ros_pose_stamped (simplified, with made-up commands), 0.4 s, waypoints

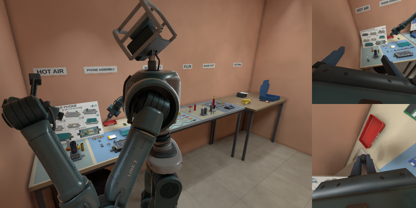R 364 -654 122, 53 -45 -71, -75 13 -65, 14. L 422 175 471, 44 -86 -25, -85 -31 -43, 110. Base. Camera 92 691 637, -11 -95 -29, -99 12 0
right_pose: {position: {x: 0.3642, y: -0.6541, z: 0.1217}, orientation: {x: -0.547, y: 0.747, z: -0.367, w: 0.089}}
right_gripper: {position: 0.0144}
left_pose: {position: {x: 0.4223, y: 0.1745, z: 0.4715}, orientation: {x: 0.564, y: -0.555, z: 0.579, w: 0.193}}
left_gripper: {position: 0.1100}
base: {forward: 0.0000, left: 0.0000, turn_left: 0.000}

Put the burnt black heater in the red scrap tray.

right_pose: {position: {x: 0.3524, y: -0.7295, z: 0.0810}, orientation: {x: -0.431, y: 0.837, z: -0.331, w: 0.067}}
right_gripper: {position: 0.0076}
left_pose: {position: {x: 0.4223, y: 0.1744, z: 0.4715}, orientation: {x: 0.564, y: -0.555, z: 0.579, w: 0.194}}
base: {forward: -0.0001, left: 0.0000, turn_left: 0.000}
